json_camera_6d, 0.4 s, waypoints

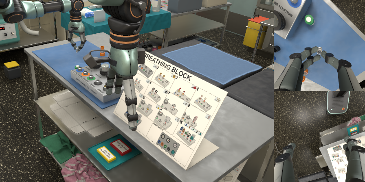R -33 31 670, -5 86 51, -34 -49 80, 126, tips 0 -75 146, 12 74 147, -12 74 147. L -324 -241 1595, -5 86 51, -96 -18 21, 3, tips 0 12 146, 12 -11 148, -12 -4 145. Base. Camera 736, 6 -86 -51
{"right": {"position": [-0.033, 0.031, 0.670], "rotation": [-0.939, 0.131, -0.317, -0.339, -0.492, 0.802], "gripper": 0.126, "thumb": [0.000, -0.075, 0.146], "index": [0.012, 0.074, 0.147], "middle": [-0.012, 0.074, 0.147]}, "left": {"position": [-0.324, -0.241, 1.595], "rotation": [-0.270, 0.476, -0.837, -0.962, -0.177, 0.210], "gripper": 0.003, "thumb": [0.000, 0.012, 0.146], "index": [0.012, -0.011, 0.148], "middle": [-0.012, -0.004, 0.145]}, "base": [0.000, 0.000, 0.000]}

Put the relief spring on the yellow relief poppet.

{"right": {"position": [-0.025, 0.036, 0.671], "rotation": [-0.939, 0.125, -0.319, -0.338, -0.496, 0.800], "gripper": 0.126, "thumb": [0.000, -0.075, 0.146], "index": [0.012, 0.074, 0.147], "middle": [-0.012, 0.074, 0.147]}, "left": {"position": [-0.317, -0.239, 1.594], "rotation": [-0.272, 0.486, -0.831, -0.961, -0.190, 0.203], "gripper": 0.000, "thumb": [0.000, 0.005, 0.143], "index": [0.012, -0.001, 0.144], "middle": [-0.012, -0.004, 0.145]}, "base": [0.078, -0.049, 0.004]}
